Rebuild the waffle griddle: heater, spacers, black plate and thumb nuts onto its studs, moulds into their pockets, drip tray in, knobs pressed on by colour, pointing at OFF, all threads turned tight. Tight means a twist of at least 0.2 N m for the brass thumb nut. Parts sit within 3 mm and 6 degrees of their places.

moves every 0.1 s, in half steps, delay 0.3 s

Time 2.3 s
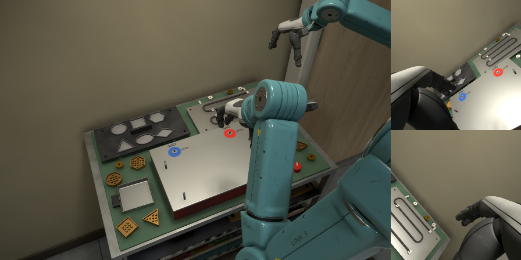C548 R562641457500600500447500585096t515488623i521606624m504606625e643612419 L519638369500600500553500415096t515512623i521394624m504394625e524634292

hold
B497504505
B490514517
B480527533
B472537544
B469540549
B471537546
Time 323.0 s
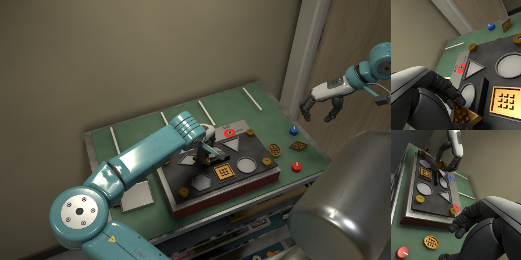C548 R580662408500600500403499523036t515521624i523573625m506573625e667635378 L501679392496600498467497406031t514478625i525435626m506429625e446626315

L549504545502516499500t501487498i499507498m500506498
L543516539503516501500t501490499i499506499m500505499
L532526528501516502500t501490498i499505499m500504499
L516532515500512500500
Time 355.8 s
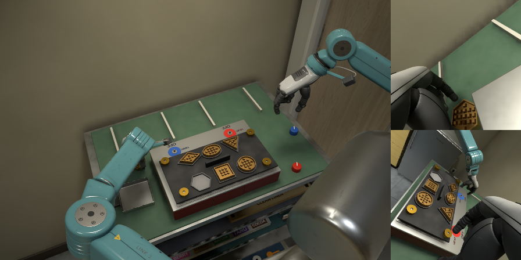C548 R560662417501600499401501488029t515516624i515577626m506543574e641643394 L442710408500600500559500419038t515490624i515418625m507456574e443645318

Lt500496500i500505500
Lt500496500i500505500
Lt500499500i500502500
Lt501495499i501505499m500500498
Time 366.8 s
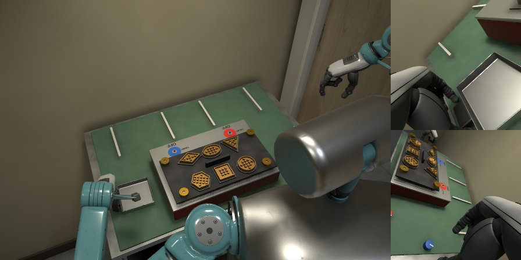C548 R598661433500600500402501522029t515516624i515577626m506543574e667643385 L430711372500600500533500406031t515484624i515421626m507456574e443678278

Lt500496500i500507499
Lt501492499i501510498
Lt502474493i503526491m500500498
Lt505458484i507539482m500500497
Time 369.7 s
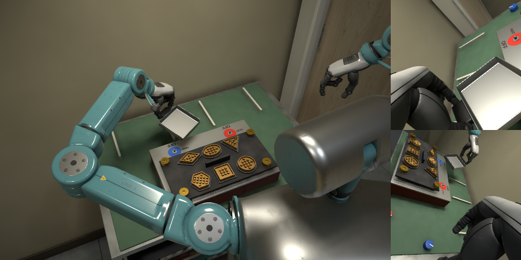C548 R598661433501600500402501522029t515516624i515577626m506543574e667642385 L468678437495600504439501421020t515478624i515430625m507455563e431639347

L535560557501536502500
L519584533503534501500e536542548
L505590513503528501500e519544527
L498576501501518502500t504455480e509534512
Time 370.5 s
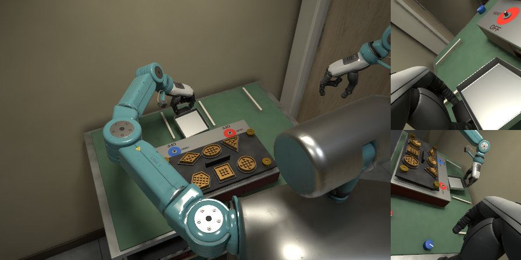C548 R598661434500600500402501522029t515516624i515577626m506543574e667642385 L480700458496600507412500452020t515477624i515430625m507455563e449647376

hold
L500498500499500498500
L500500500
L501500497
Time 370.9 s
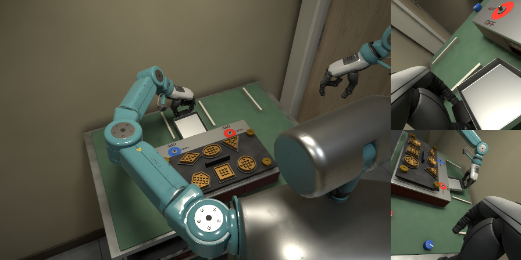C548 R598661434500600500402501522029t515516624i515577626m506543574e667642385 L480702458495600508412500453020t514477624i515430625m507455563e449649376

L503498492499500498500
L502496489
L502496489499500496500
L502498489
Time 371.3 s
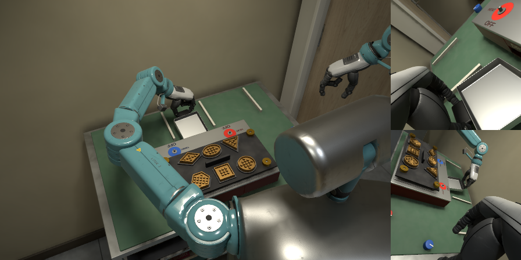C548 R598662434500600500402501522029t515516624i515577626m506543574e667642385 L480702457496600507412500453020t514477624i515430625m507455563e449649376

L505500490499500498500
L505500490
L500496489
L496494491
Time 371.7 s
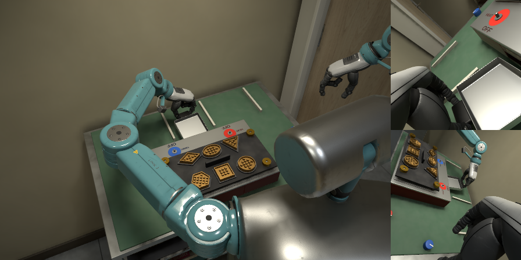C548 R598661434500600500402501522029t515516624i515577626m506543574e667642385 L481702455498600507412502453020t514477624i515430625m507455563e447649374

L495492493499500498500
L494494496
L492498497497500497500
L496504500492502497500
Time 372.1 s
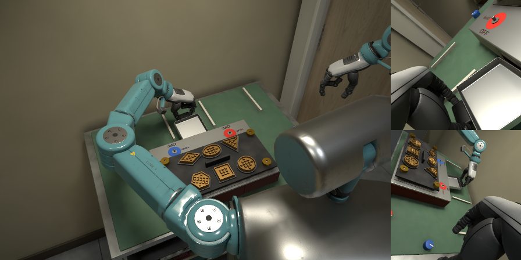C548 R598661434500600500402501522029t515516624i515577626m506543574e667642385 L481701453498600507412502453020t514477624i515430625m507455563e445649372

L500508500490502495500
L503510501490502495500
L501512502490502495500
L501512502488502496500
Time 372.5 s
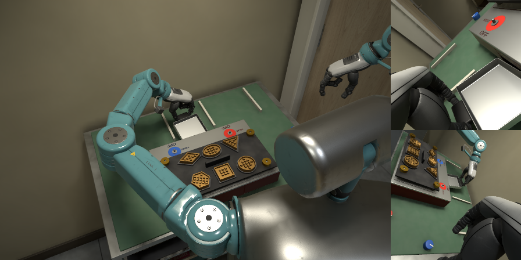C548 R598661433500600500402501522029t515516624i515577626m506543574e667642385 L480701452501600504411502454020t514477624i514430625m507455563e445649372

L501512502487502494500
L501510502489504494500
L502512499490504495500
L506510498492504497500
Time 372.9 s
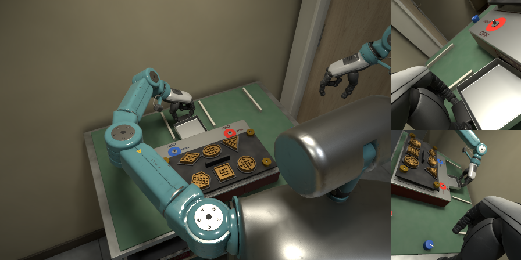C548 R598661434500600500402501522029t515516624i515577626m506543574e667642385 L480704453504600496411502454020t514477624i514430625m507455563e449651376

L507508495495504498500
L507506495495506498500
L509504495496506500500
L509504495497506499500
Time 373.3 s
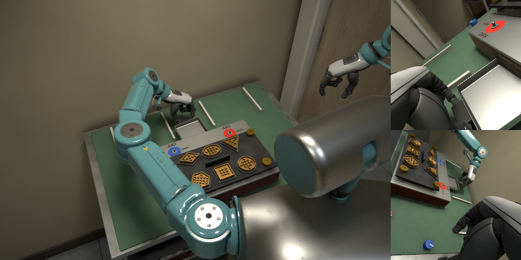C548 R598661434500600500402501522029t515516624i515577626m506543574e667642385 L481706452508599489410502456020t514477624i514430625m507455563e453653380

L508502493
L508502493
L509500490
L506500493
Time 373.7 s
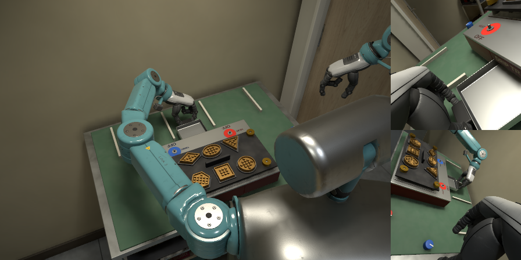C548 R598661434500600500402501522029t515516624i515577626m506543574e667642385 L483707451508599487408502460020t514477624i514430625m507455563e455654381

hold
hold
L503500497494504496500
L505500492486506492500
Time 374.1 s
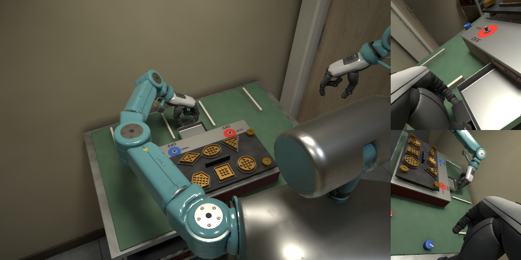C548 R598661433500600500402501522029t515516624i515577626m506543574e667642385 L484707450508599487408502460020t514477624i515430625m507455563e453654379

L506502487479508489500
L508502482473510487500
L510502477475510486500
L513500472479508489500
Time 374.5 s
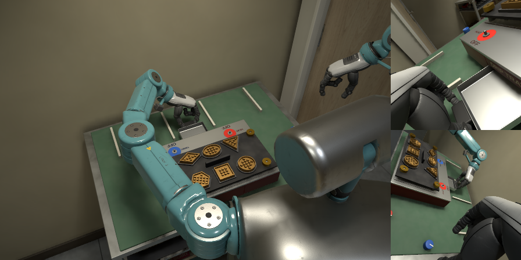C548 R598661434500600500402501522029t515516624i515577626m506543574e667642385 L485707448511597480407503462020t514477624i514430625m507455563e456655381

L515502460482504492500e477500485
L519500450487502494500e443494464
L519500448490502495500e441494458
L517500455492502497500
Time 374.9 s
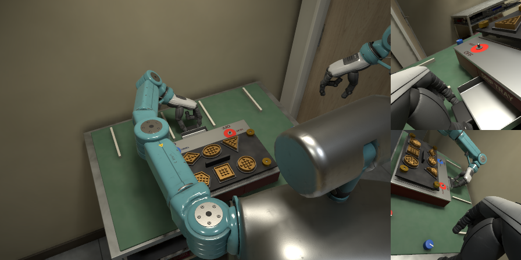C548 R598662434500600500402501522029t515516624i515577626m506543574e667642385 L488708443518592464406505467020t515477624i514430625m507455563e464658387

L513502467
L509500477
L504500488499500498500
hold
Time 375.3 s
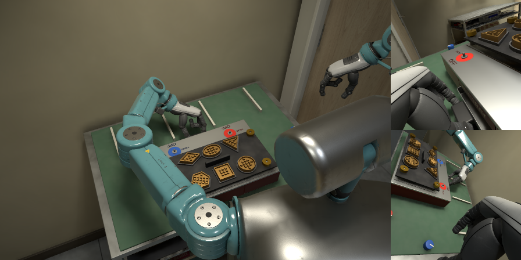C548 R598662434500600499402500522029t515516624i515577626m506543574e667642385 L491708433519589458406505467020t515477624i514430625m507455563e454657380

L503500497
hold
hold
L500498500500500500500
hold
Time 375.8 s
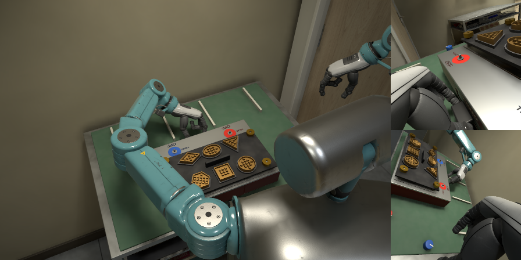C548 R598662434500600499402501522029t515516624i515577626m506543574e667642385 L492708431520588458406505467020t515477624i514430625m507455563e451657377

hold
hold
R495492493500506500500t500499500i500501500 L501500497499502498500t503461484i507540482
R490488485500512500500 Lt501483496i503518496
R482498475500514500500 L498490505t500501500i500499500
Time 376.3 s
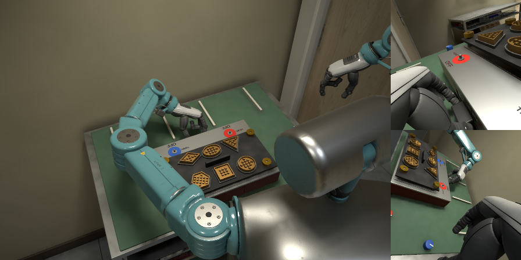C548 R598661434500600500402501522029t515516624i515577626m506543574e667642385 L492708431520589458406505466020t515477624i514430625m507455563e451657377

R478518470500512500500 L494474513500502500500t500501500
R478532470500510500500 L494456511505502502500t500502500i500499500
R475540467500510500500 L489444500512500504500t500501500i500499500
R466552457501512502500 L478432481515500507500t500507500i500493500m500501504
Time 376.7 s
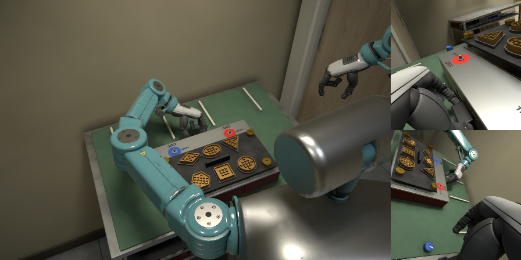C548 R596660431500600500404501528030t515516624i515578626m506543574e668642384 L492707432520588458406506467022t516478624i514429626m507455563e451657378

R458564447501516502500 L466418468518500508500t500509500i501490500m500502507e448454449
R456574440500520500500 L461414459519502510500t500507500i501493500m500502508e449452438
R452576437500520500500 L458416456518502508500t500503500m499500506
R450578438501520502500 L455418455520500507500m499499504
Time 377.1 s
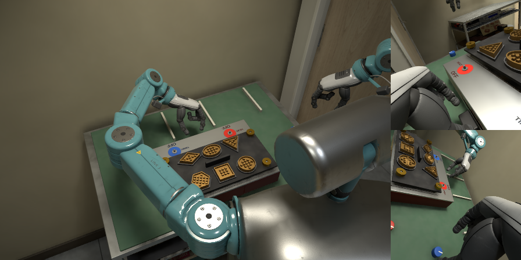C548 R591669423501600500407500536030t515516624i515578626m506543574e671645382 L489696432517592464406505468025t515481624i514426626m507455564e447651375

R454578441499518503500 L455418455521500509500m500499503
R461580449498518501500e479526519 L461426459518502508500m500500502
R469580458500518500500 L467436465514502508500
R481566477500514500500 L475452473510500505500t500499500
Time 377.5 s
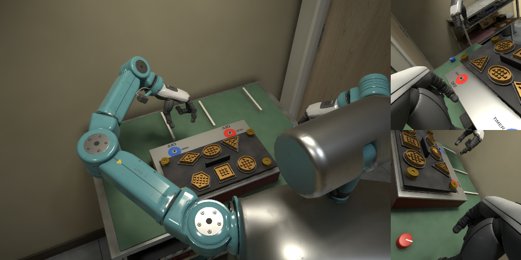C548 R581685410500600501413500549030t515516624i515578626m506543574e671649382 L480678423511597478405504469035t515487624i515419626m506456572e437643361

R493548492501508502500 L479464478508500503500
R500526500 L480472480508500505500
L482478481511500506500
L485494484513502506500
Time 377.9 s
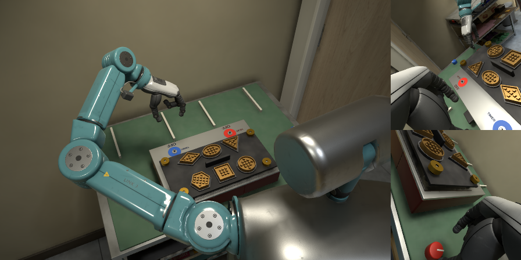C548 R574701402500600500419500559030t515516624i515578626m506543574e667656386 L473665416506599489405502469034t515487624i515419626m506456574e432640352

R500500500 L491510488510502505500
L498512494
L500504500503500501500
hold
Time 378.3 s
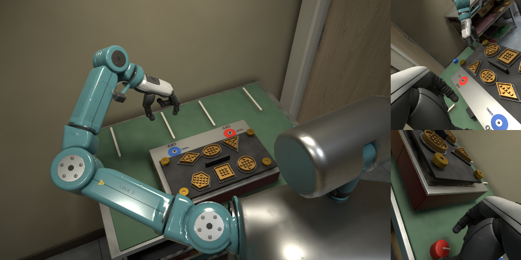C548 R574704402500600500420499560030t515516624i515578626m506543574e667658385 L469660413502600496405501470034t515487624i515419626m506456574e430640346

L500500500
R500502500t500503500i500497500
R501514502499500498500t500505500i500495500
R501528502t500505500i500495500
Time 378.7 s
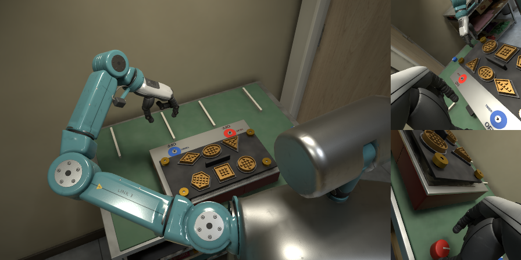C548 R574704402500600500420499560030t515516624i515578626m506543574e667658385 L468662412500600500404500470034t515487624i515419626m506456574e429641345

R501532502t500505500i500494500
R500526500t500504500i500494500
R500518500t500504500i500494500
Rt500504500i500494500
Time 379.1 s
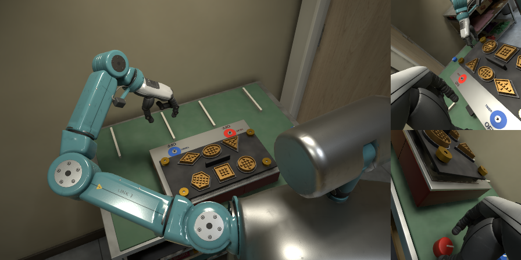C548 R574708402500600500420500560024t515520624i515574626m506543574e667660385 L468662412500600500404500470034t515487624i515419626m506456574e429641345

R500504500t500504500i500494500
Rt500504500i500494500
Rt500501500i500498500
Rt501517495i503482494m500500499
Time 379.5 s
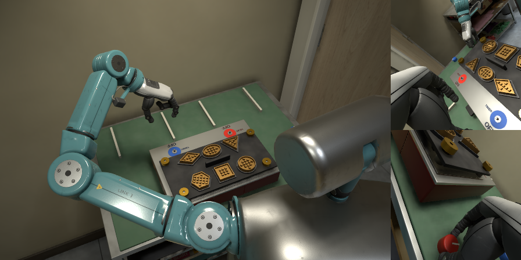C548 R574711402500600500420500560016t515524624i515567626m506543574e667662385 L468662412500600500404500470034t515487624i515419626m506456574e429641345

Rt503534486i506467484m500500497
Rt505545478i508458475
Rt505543478m500500497
Rt506544478i509458475m500500497
R500498500m500500497
R500480500m500500497
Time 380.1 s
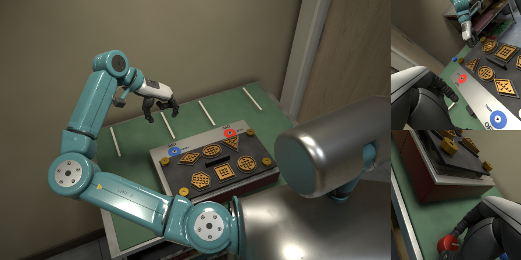C548 R574711402500600500420500560011t515527624i516563625m506543572e667662385 L468662412500600500404500470034t515487624i515419626m506456574e429641345

R498456501
R497428503500492500500m500500497e502452506
R490410506500484500500e495440508 Le501494497
R464412518500480500500
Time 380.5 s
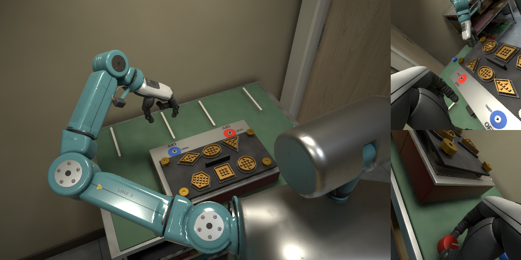C548 R574710402500600500420500560011t516528624i515564625m506544568e667661385 L468662412500600500404500470034t515487624i515419626m506456574e429641345

R439426530498478501500m500501497
R417450540498478501500
R406468546500480500500
R403480548500480500500
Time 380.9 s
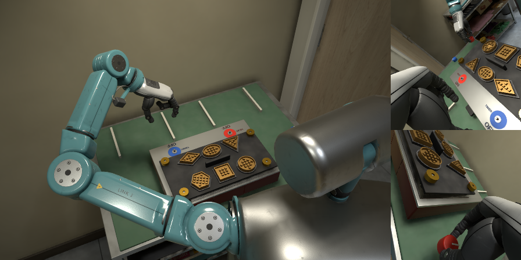C548 R571693404500600500415500553011t516528624i515564625m506544566e664651388 L468662412500600500404500470034t515487624i515419626m506456574e430640344

R401480549501480502500
R401480549501480502500e399488526
R403482548501482502500
R410484545503484501500
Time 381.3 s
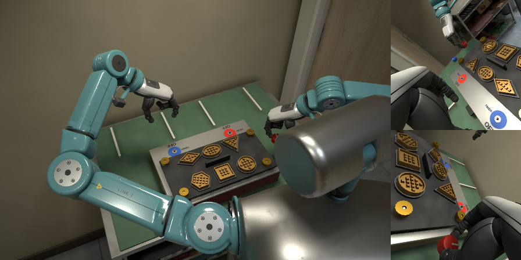C548 R552685413501600499408501539012t516528624i515564625m506545563e646647397 L468662412500600500404500470034t515487624i515419626m506456574e429640344

R421490541503484501500
R434510536503484501500
R445530530501484502500
R466540517501488502500
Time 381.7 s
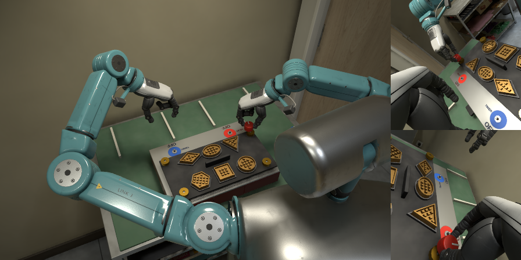C548 R532681422500600499403501526012t516528624i515564625m506545563e624646401 L468662412500600500404500470034t515487624i515419626m506456574e429640344

R488540507500492500500
R501526502
hold
R500502500503500501500
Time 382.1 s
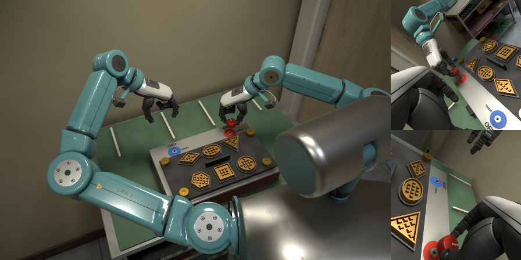C548 R520685428500600499401500514012t516528624i515564625m506545563e610649401 L468662412500600500404500470034t515487624i515419626m506456574e429640344

hold
hold
R502502499500496500500
R501508497500494500500
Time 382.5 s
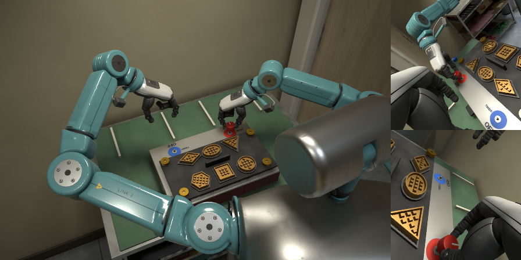C548 R520688428500600500401500513012t516528624i515564625m506545563e610651401 L468662412500600500404500470034t515487624i515419626m506456574e429640344

R501514497
R500518500500498500500
R500518500
R500516500
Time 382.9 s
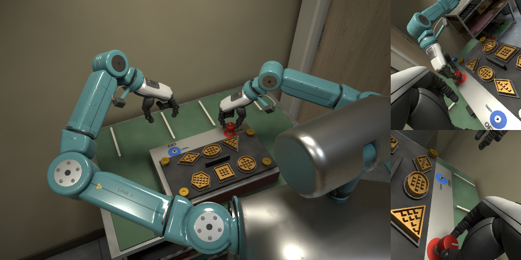C548 R520689428500600500401500510012t516528624i515564625m506545563e610652401 L468662412500600500404500470034t515487624i515419626m506456574e429640344

R500510500
R500504500
hold
hold
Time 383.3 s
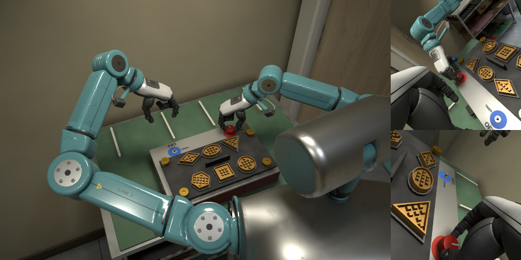C548 R520693428500600500400500510012t516528624i515564625m506545563e610654401 L468662412500600500404500470034t515487624i515419626m506456574e429640344

R500504500
R500510500
R500514500500498500500t504543478
R500518500
R500524500
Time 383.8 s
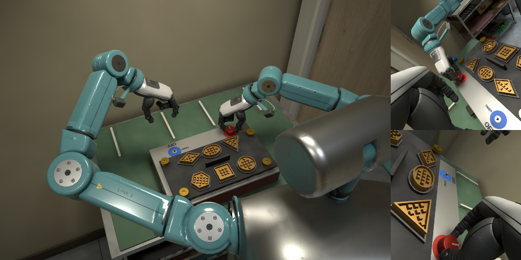C548 R520694428500600500400500510012t516528624i515564625m506545563e610655401 L468662412500600500404500470034t515487624i515419626m506456574e429640344

R500528500
R501534502
R501536502
R501534502499500496500
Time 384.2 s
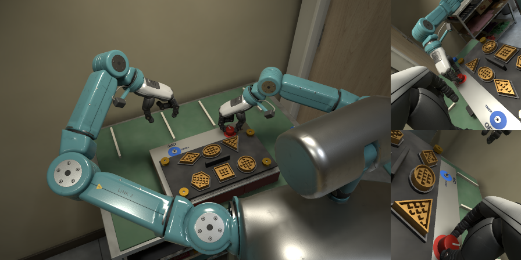C548 R520694428499600500400499509012t515527624i515564625m506545563e610655401 L468662412500600500404500470034t515487624i515419626m506456574e429640344

hold
hold
R503528501t503524492i504477491 Lt500497500i500503500
R504520500t500501500i500500501 Lt501488499i501512499m500500498
